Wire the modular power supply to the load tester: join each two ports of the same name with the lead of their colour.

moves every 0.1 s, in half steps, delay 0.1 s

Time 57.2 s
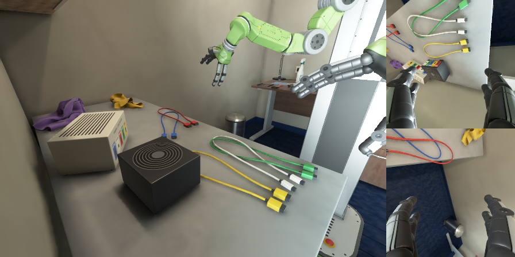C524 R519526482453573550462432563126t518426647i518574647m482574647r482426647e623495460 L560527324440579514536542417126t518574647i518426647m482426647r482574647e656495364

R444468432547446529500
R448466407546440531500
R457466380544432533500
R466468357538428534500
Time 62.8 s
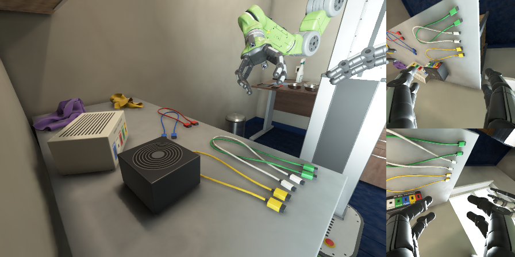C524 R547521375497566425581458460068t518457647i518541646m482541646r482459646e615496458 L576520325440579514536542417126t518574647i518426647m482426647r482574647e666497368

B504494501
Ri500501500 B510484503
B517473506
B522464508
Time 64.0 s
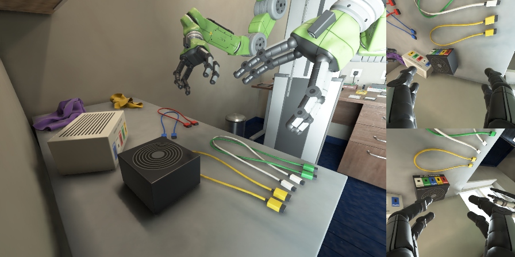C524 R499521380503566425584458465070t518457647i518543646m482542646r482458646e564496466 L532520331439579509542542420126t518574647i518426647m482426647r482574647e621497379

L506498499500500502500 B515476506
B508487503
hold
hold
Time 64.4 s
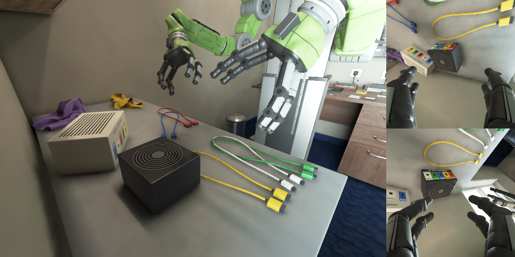C524 R489521380504566425584458467070t518457647i518543646m482542646r482458646e552496468 L522520332439579508543542420126t518574647i518426647m482426647r482574647e609498382

hold
hold
hold
hold
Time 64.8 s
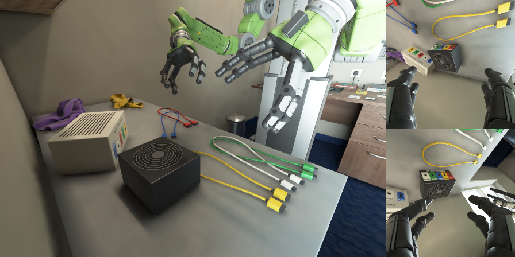C524 R491521380503566425584458467070t518457647i518543646m482542646r482458646e551496468 L525520332438578509543543420126t518574647i518426647m482426647r482574647e609497382

hold
hold
hold
hold
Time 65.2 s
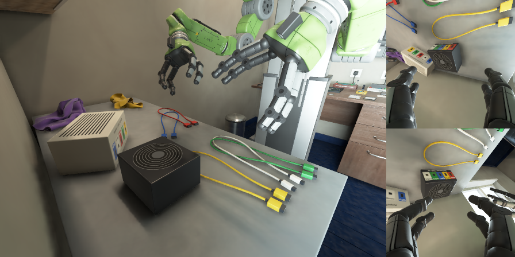C524 R490521380504566425584458467070t518457647i518543646m482542646r482458646e551496468 L523520332438578509543542420126t518574647i518426647m482426647r482574647e609497382

hold
R500508500e498508498 L500508500e498508498
R500524500e498524498 L498522502e498522498
R500538502e500538500 L500538502e500538500
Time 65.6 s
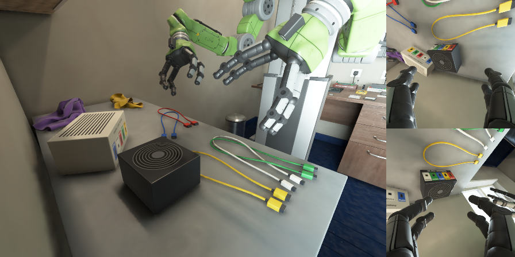C524 R490522380504566425584458467070t518457647i518543646m482542646r482458646e551497468 L524521332438578509543542420126t518574647i518426647m482426647r482574647e609498382

R500548502e500544500 L502548502e500544502
R502550502e500546500 L502550500e502546502
R502548502e500546500 L502548502e500546500
R502544502e500544500 L502544502e500546500
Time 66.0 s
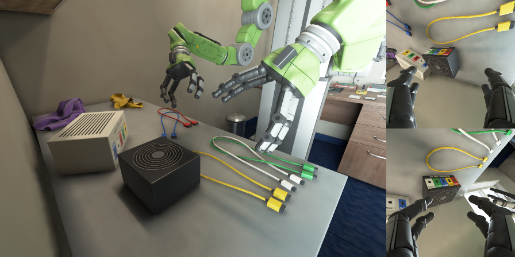C524 R490533380504566425584458467070t518457647i518543646m482542646r482458646e551506468 L524532332438578509543542420126t518574647i518426647m482426647r482574647e609507382

R502542502e498544500 L502542502e500544498
R502540502e498544498 L500540500e498542498
R502536502e498542498 L500536502e498542498
R500526500e496536498 L502524502e498536496
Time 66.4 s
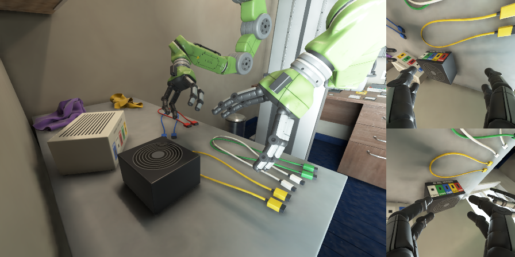C524 R490542380504566425584458467070t518457647i518543646m482542646r482458646e552515468 L524541332438578509543542420126t518574647i518426647m482426647r482574647e609516382

Re496520498 L502510502
R502500502
hold
hold
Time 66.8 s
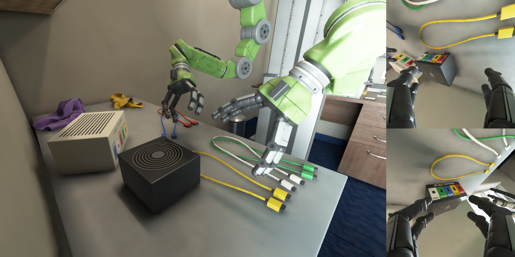C524 R490544380504566425584458467070t518457647i518543646m482542646r482458646e551520468 L524543332438578508543542420126t518574647i518426647m482426647r482574647e609521382

hold
R496500498503506494500
R489502493509512487500
R481502490514520482500
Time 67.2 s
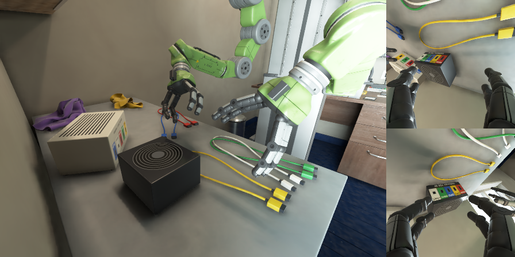C524 R490545380503568426582456463070t518457647i518543646m482542646r482458646e551520467 L524543332438578509543542420126t518574647i518426647m482426647r482574647e609521382

R477502488519526476500
R472502485523532473500
R470504483525536471500
R468504483525540473500
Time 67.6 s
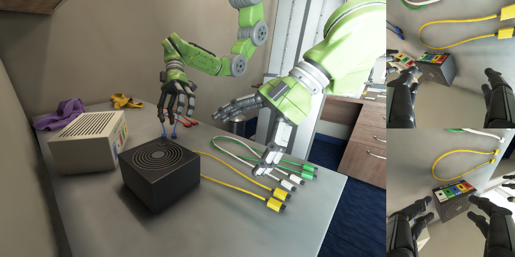C524 R484546377503577437564450441070t518457647i518543646m482542646r482458646e544517462 L524544332438578508543542420126t518574647i518426647m482426647r482574647e609521382

R468504483525542473500
R468502483523542475500
R468502483524542477500
R468502483524544481500
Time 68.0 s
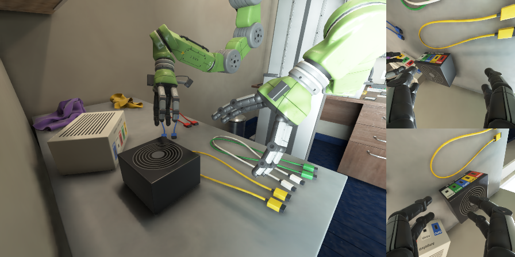C524 R477547373502587451532453418070t518457647i518543646m482542646r482458646e534512453 L524544332438578508543542420126t518574647i518426647m482426647r482574647e609521382

R468504483524546483500
R470504483524546483500
R468504483525546485500
R468504483525548487500
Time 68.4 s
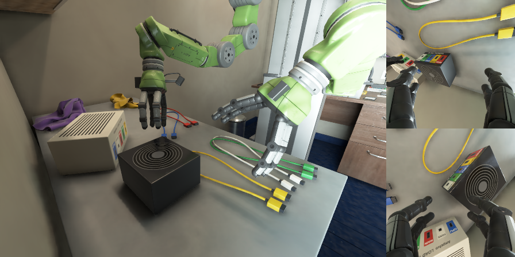C524 R470549370501595468496468405070t518457647i518543646m482542646r482458646e526505443 L524544332438578508543542420126t518574647i518426647m482426647r482574647e609521382

R468504483523548491500
R470504483521548494500
R470504483522548496500
R472502485522546498500
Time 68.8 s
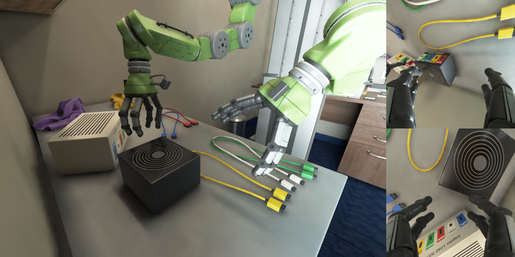C524 R462551366499599485461486409070t518457647i518543646m482542646r482458646e518496433 L524544332438578508543542420126t518574647i518426647m482426647r482574647e609521382

R474502487518542498500
R479502488514534500500
R483500492512526501500
R489500495508520501500
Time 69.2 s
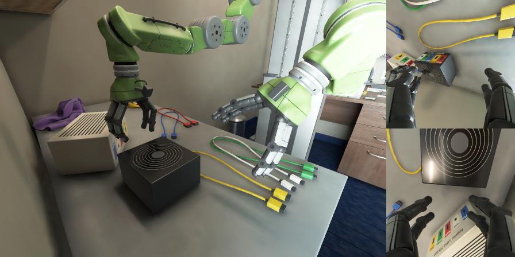C524 R457552363498600499437498423070t518457647i518543646m482542646r482458646e511487423 L524544332438578508543542420126t518574647i518426647m482426647r482574647e609521382

R494498497506514501500
hold
R500498500500502502500
hold
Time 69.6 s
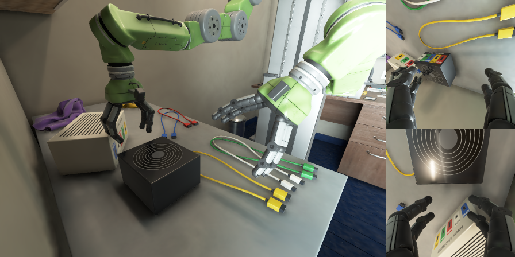C524 R455552363498600503430501428070t518457647i518543646m482542646r482458646e508483418 L524544332438578508543542420126t518574647i518426647m482426647r482574647e609521382

R502498502
R502500502
R504514500
R506530497
R509538493
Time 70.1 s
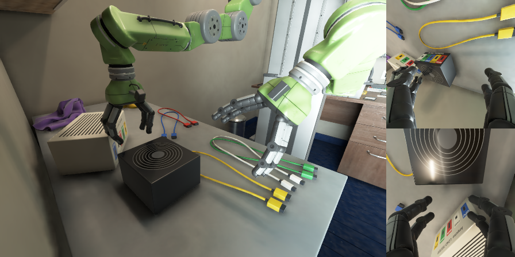C524 R455553362498600503430500428070t518457647i518543646m482542646r482458646e508483418 L524544332438578509543542420126t518574647i518426647m482426647r482574647e609521382

R511544493498500500500m500503500
R511528491
R513514491
R511502493
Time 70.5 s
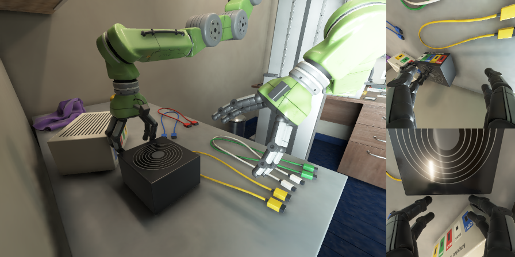C524 R457561360497600502430500428070t518457647i518543646m482542646r482458646e509486417 L523544332438578509543542420126t518574647i518426647m482426647r482574647e609521382

R510498497
R513498493
R521498486
R526498479
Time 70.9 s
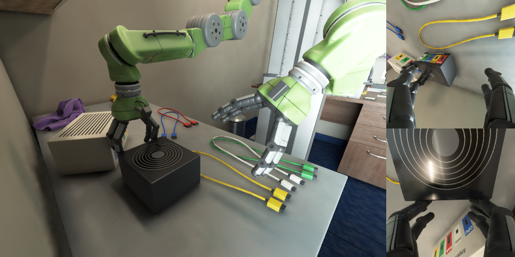C524 R458562359497600502430499429070t518457647i518543646m482542646r482458646e509486416 L523544332438578509543542420126t518574647i518426647m482426647r482574647e609521382

R531498474500498500500
R535496470
R535496470i500499501
R533498472t501499500
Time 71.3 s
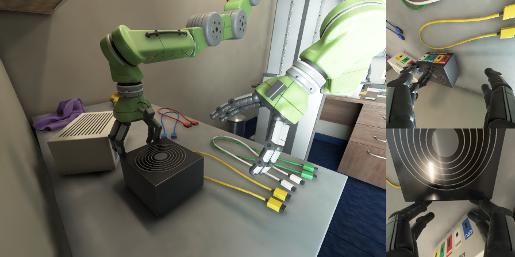C524 R461562357497600502430500429070t518457647i518543646m482542646r482458646e511485415 L523543333439578508543542420126t518574647i518426647m482426647r482574647e609521382

R530498477
R524498483
Rt502500500i500499500
hold
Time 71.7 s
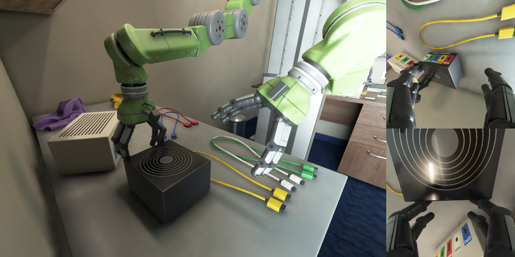C524 R464562353497600502430500428070t518457647i518543647m482542646r482458646e512484413 L523544332438578508543542420126t518574647i518426647m482426647r482574647e609521382

hold
R510482495500498500500 L510502501506494495500t500497500i500503500m500503500r500497500
R506464499498494500500e503502506 L516506502509486491500t500492500i500508500m500508500r500492500
R503442508494482499500i500499499 L523508506515478486500t500488500i500512500m500512500r500488500
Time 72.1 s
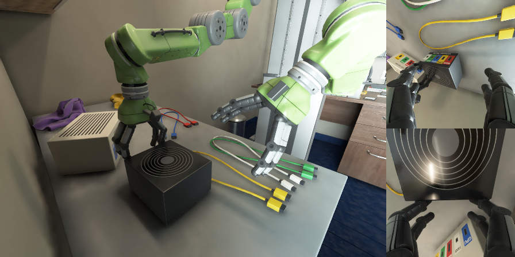C524 R465561353498600502431500428070t519457647i518543647m482542646r482458646e512484413 L524544332439579509545543421126t518573647i518427647m482427647r482573647e609521382

R506438517490468497500 L527510511518470484500t500490500i500511500m500511500r500489500
R510452521484454498500t499500499 L532514515520464480500t500492500i500511500m500511500r500489500
R513474527480444498500t499500500i500501500 L532516515520462478500t500494500i500511500m500511500r500489500
R517488526478438500500 L532518515521458476500t500495500i500511500m500511500r500489500
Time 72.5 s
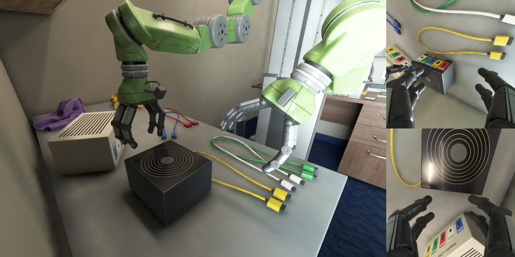C524 R466550355499600494447494415069t519457647i518542646m482543646r482458646e515488420 L530547334447585507565545439103t518560647i518441647m482441647r482559647e610521384

R517492524478438502500 L532518515521456476500t500494500i500511500m500511500r500489500
R519492524478440504500 L536520514519454474500t500493500i500511500m500511500r500489500
R521492522477440507500 L536520514517452474500t500492500i500511500m500511500r500489500
R521492522475440509500 L536518514516452476500t500492500i500512500m500512500r500488500
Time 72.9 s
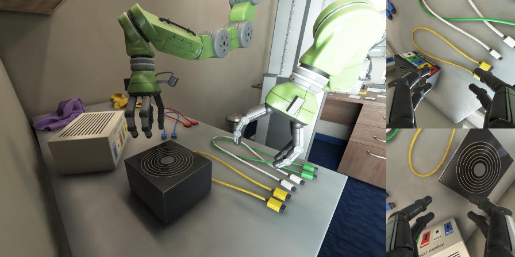C524 R469548360503597478489478403070t519457647i518543646m482543646r482458646e519496431 L537551337461592506587539470081t518552647i518455647m482455647r482545647e611519386

R519492522475442511500 L536518514512452477500t500491500i500512500m500512500r500488500
R519492524473442513500 L536518514509452475500t500491500i500512500m500512500r500488500
R519494522472444517500 L536520514509450475500t500490500i500512500m500512500r500488500
R521494522472446519500 L534518514508452477500t500488500i500512500m500512500r500488500
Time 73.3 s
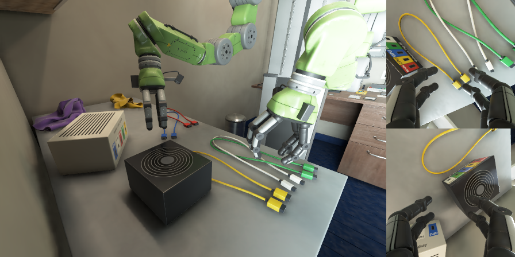C524 R473546364508592462533462414070t519457647i518543646m482543646r482458646e523503440 L545555339477597503597523507056t518541647i518469647m482469647r482531647e612518389

R521494522474448521500 L532518513504456479500t500488500i500506500m500506500r500494500
R516494520474452521500 L527520511502460482500t500487500i500505500m500505500r500495500
R516494516476458519500 L523520510502464484500t500496499i500507498m500507498r500493498
R514494515480466516500 L519520508501470488500t500487496i500522492m500522492r500478492
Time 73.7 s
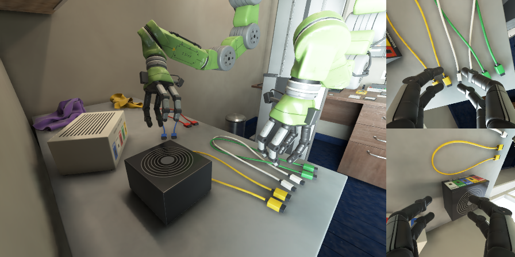C524 R477545368512585448568455442070t519457647i518543646m482543646r482458646e528509448 L551560342491600502592508539031t518526647i518479647m482479647r482521647e613516391

R511496513484472516500 L513522507501478490500t500496500i500500499m500500499r500500499
R509498509489480511500 L506522503499486494500t500491498i500508497m500508497r500492497
R507498505493488507500 L504518502500492496500t500502502i500489504m500489504r500511504
L502510500t500502501
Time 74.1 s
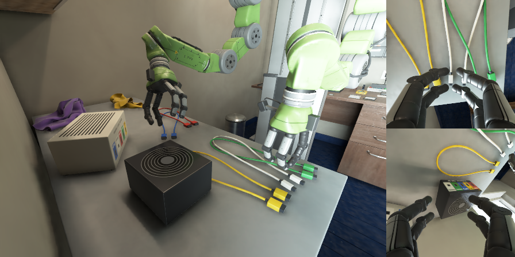C524 R479544370515579441583457463070t519457647i518543646m482543646r482458646e530512452 L554565343498600502584500555012t518517646i518489644m482489644r482511644e613516391

R502498502498498502500
hold
L502498502
hold
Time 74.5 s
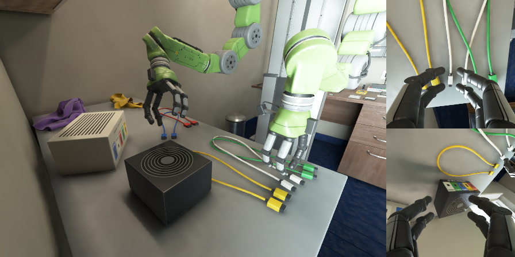C524 R480544370515578440585458467070t519457647i518543646m482543646r482458646e531512453 L554566343499600502583500556022t518519646i518481647m482481647r482519647e613517391

hold
R502498502
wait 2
R502498502 L502516502
Re500498500 L502534500e502520502
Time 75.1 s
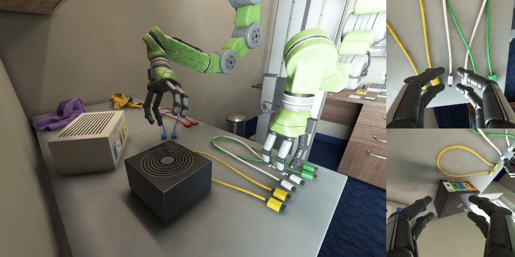C524 R480544370515578440584458466070t519457647i518543646m482543646r482458646e531512453 L554566343499600502583500556022t518519647i518481647m482481647r482519647e613517391

Re496506496 L502544500e500514500
L502542500
L502532500498500502500
L502522502
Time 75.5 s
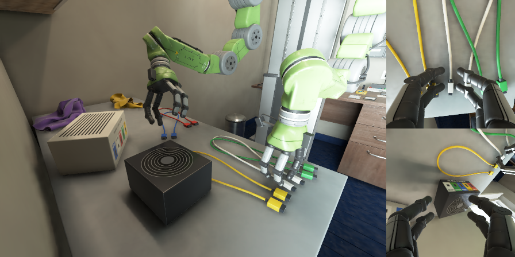C524 R480544370515578440584458466070t519457647i518543646m482543646r482458646e531513453 L554575343499600502583499556022t518519647i518481647m482481647r482519647e613519392

L502510502
hold
hold
hold
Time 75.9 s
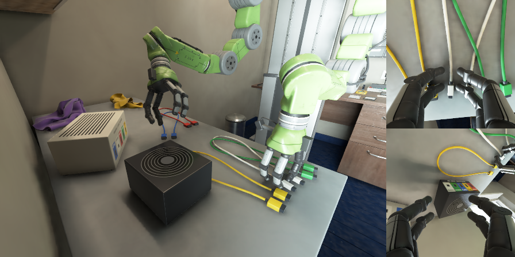C524 R480544371515578440584458466070t519457647i518543646m482543646r482458646e531513453 L554577343499600501583501556022t518519647i518481647m482481647r482519646e614520392

Lt500495500i500505500m500505500r500496500
hold
Lt500495500i500506500m500505500
Lt500495500i500505500m500505500r500496500
Lt500495500i500505500m500505500r500496500
